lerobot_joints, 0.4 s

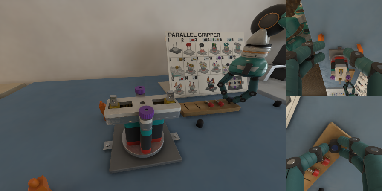R joints 61 76 -61 91 -94 77 -11, 473 -403 46, 1 0 -100, -77 -64 0, 15, tips 0 -18 145, 12 14 147, -12 15 146. L joints 79 97 -60 128 -65 72 45, 343 252 222, 1 -31 -95, 100 -7 3, 31, tips 0 24 145, 12 -24 146, -12 -24 146. Torso joints 474. Base. Head -9 30. Camera 197 -15 250, 85 -14 -51, -16 -99 0
{"right_j1.pos": 61.5, "right_j2.pos": 76.1, "right_j3.pos": -60.7, "right_j4.pos": 90.7, "right_j5.pos": -94.3, "right_j6.pos": 76.9, "right_j7.pos": -11.1, "right_grip.pos": 12, "right_thumb_x.pos": 0.0, "right_thumb_y.pos": -17.6, "right_thumb_z.pos": 144.8, "right_index_x.pos": 11.5, "right_index_y.pos": 14.0, "right_index_z.pos": 146.7, "right_middle_x.pos": -11.5, "right_middle_y.pos": 14.8, "right_middle_z.pos": 146.4, "left_j1.pos": 79.5, "left_j2.pos": 97.5, "left_j3.pos": -60.5, "left_j4.pos": 128.4, "left_j5.pos": -64.8, "left_j6.pos": 72.2, "left_j7.pos": 44.6, "left_grip.pos": 25, "left_thumb_x.pos": 0.0, "left_thumb_y.pos": 24.5, "left_thumb_z.pos": 145.2, "left_index_x.pos": 11.5, "left_index_y.pos": -23.5, "left_index_z.pos": 146.3, "left_middle_x.pos": -11.5, "left_middle_y.pos": -23.6, "left_middle_z.pos": 146.0, "t1.pos": 474.1, "forward.pos": 0.0, "left.pos": 0.0, "turn_left.pos": 0.0, "pan.pos": -9.3, "tilt.pos": 30.5}

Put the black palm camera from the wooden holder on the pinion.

{"right_j1.pos": 63.0, "right_j2.pos": 77.5, "right_j3.pos": -59.8, "right_j4.pos": 91.8, "right_j5.pos": -92.9, "right_j6.pos": 79.2, "right_j7.pos": -10.9, "right_grip.pos": 0, "right_thumb_x.pos": 0.0, "right_thumb_y.pos": -12.8, "right_thumb_z.pos": 143.4, "right_index_x.pos": 11.5, "right_index_y.pos": 9.2, "right_index_z.pos": 145.3, "right_middle_x.pos": -11.5, "right_middle_y.pos": 11.2, "right_middle_z.pos": 144.9, "left_j1.pos": 79.5, "left_j2.pos": 97.5, "left_j3.pos": -60.5, "left_j4.pos": 128.4, "left_j5.pos": -64.8, "left_j6.pos": 72.2, "left_j7.pos": 44.6, "left_grip.pos": 25, "left_thumb_x.pos": 0.0, "left_thumb_y.pos": 23.7, "left_thumb_z.pos": 145.2, "left_index_x.pos": 11.5, "left_index_y.pos": -22.7, "left_index_z.pos": 146.2, "left_middle_x.pos": -11.5, "left_middle_y.pos": -23.3, "left_middle_z.pos": 146.0, "t1.pos": 474.1, "forward.pos": 0.0, "left.pos": 0.1, "turn_left.pos": 0.0, "pan.pos": -9.2, "tilt.pos": 30.5}
